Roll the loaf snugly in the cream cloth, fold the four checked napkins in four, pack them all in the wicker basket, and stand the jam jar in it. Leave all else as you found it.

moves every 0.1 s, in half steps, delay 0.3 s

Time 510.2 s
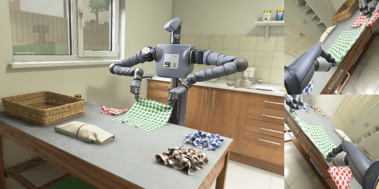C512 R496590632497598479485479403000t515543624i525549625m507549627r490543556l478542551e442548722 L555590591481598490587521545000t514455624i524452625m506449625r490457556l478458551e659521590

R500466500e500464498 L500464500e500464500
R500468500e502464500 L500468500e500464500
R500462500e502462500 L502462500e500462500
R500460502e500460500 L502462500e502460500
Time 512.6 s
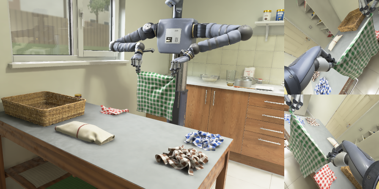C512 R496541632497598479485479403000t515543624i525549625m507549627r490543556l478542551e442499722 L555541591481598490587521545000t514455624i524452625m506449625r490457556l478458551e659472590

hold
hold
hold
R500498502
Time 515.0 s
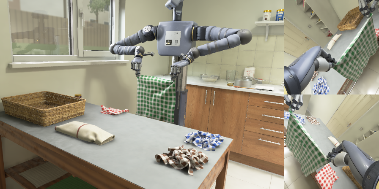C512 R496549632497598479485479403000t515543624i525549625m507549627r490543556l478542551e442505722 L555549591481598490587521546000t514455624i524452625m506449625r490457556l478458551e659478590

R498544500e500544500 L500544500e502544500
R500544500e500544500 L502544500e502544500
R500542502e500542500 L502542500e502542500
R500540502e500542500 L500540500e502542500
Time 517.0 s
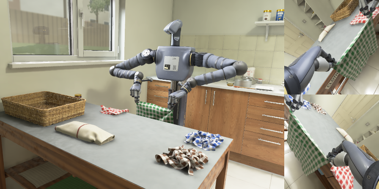C512 R496599632497598479485479403000t515543624i525549625m507549627r490543556l478542551e443553722 L555598591481598490587521546000t514455624i524452625m506449625r490457556l478458551e659527590

Re500504500 Le500504500
R500500502
hold
hold
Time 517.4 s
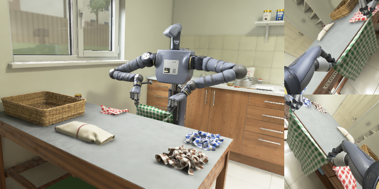C512 R496602632497598479485479403000t515543624i525549625m507549627r490543556l478542551e442559722 L555602591481598490587521546000t514455624i524452625m506449625r490457556l478458551e659532590

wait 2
R498502498 L500500498
R494502492500502500500 L494502492500498500500
R488502482 L488502482500496502500
R479504472498504502500 L479504472498494502500
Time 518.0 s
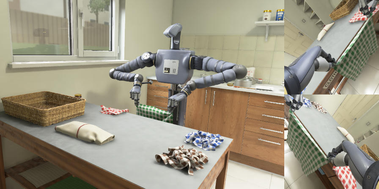C512 R496602632497598479485479403000t515543624i525549625m507549627r490543556l478542551e442559722 L555602591481598490587521546000t514455624i524452625m506449625r490457556l478458551e659532590

R473504465496506502500 L475504465496492502500
R473504461496506502500 L471504461498492504500
R471504459496506502500 L471504459498492504500
R469502457496504500500 L471504457498494502500
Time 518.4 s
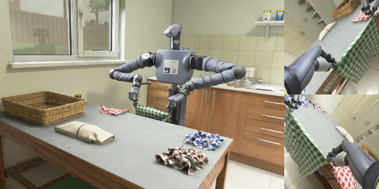C512 R493603627496598478483478404000t515543624i525549625m507549627r490543556l478542551e443560721 L551603587481597489585522548000t514455624i524452625m506449625r490457556l478458551e657533589

R467502453496504500500 L467502453498496502500
R465500449 L465498449498496502500e466490483
R463498447 L463496447
R461496445e495490468 L461496445
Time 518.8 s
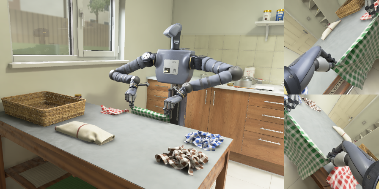C512 R486604618495597476479475405000t515543624i525549625m507549627r490543556l478542551e443561717 L545604577479597487582525552000t514455624i524452625m506449625r490457556l478458551e651535586

R461496445 L461498445
R461496445 L463496445
R463498445 L463496445
R461496445 L463496445
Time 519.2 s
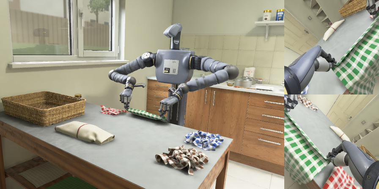C512 R478603606494597475479475406000t515543624i525549625m507549627r490543556l478542551e443561711 L537603566479597486581526553000t514455624i524452625m506449625r490457556l478458551e643533582

R461496445 L463496445e454484489
R461496445 L463498445e448482489
R461498447 L461496443
R461498447 L463498445
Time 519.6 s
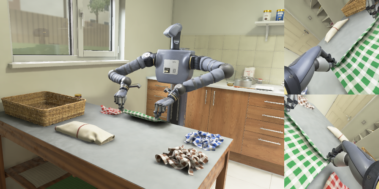C512 R470603594494597475479475406000t515543624i525549625m507549627r490543556l478542551e443560703 L528603554479597486581525553000t514455624i524452625m506449625r490457556l478458551e634531579

R461496445 L463496445
R463496445 L463498445
R465496447e507486458 L463496447
R469498457 L469498457
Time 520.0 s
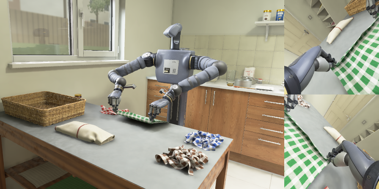C512 R463602583495597475479475406000t515543624i525549625m507549627r490543556l478542551e444560695 L521602543479597486581525553000t514455624i524452625m506449625r490457556l478458551e622527578

R477498470 L477496468
R490498486 L490498482
hold
R500498500
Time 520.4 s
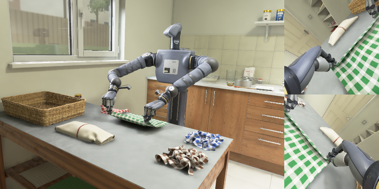C512 R454602571495597475479475406000t515543624i525549625m507549627r490543556l478542551e446557686 L513602531479597486581525553000t514455624i524452625m506449625r490457556l478458551e609523578

hold
hold
hold
hold
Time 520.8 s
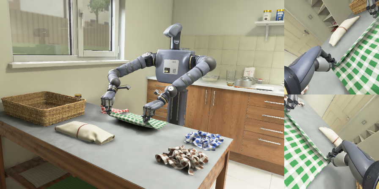C512 R454601570494597475479475406000t515543624i525549625m507549627r490543556l478542551e446557684 L512601530478597486581526553000t514455624i524452625m506449625r490457556l478458551e605522578

hold
hold
R500500500
hold
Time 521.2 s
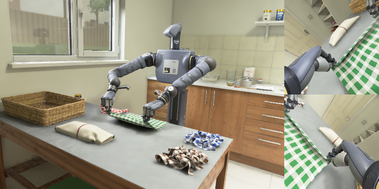C512 R454601570494597475479474406000t515543624i525549625m507549627r490543556l478542551e446557684 L512601530479597486581526553000t514455624i524452625m506449625r490457556l478458551e605522578

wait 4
R500500498 L500498498
R498498496 L498498494
R496498494 L498498494
R496498496 L498496496
R504494504 L504492504
R510486514 L510486514
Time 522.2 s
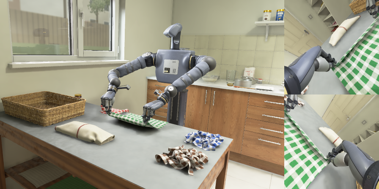C512 R454602570494597475479474406000t515543624i525549625m507549627r490543556l478542551e446557684 L512601530478597486581526553000t514455624i524452625m506449625r490457556l478458551e604521578

R517478526 L521480524
R523472534 L525472531
R525470537 L525470535e548484499
R525470537 L523468536
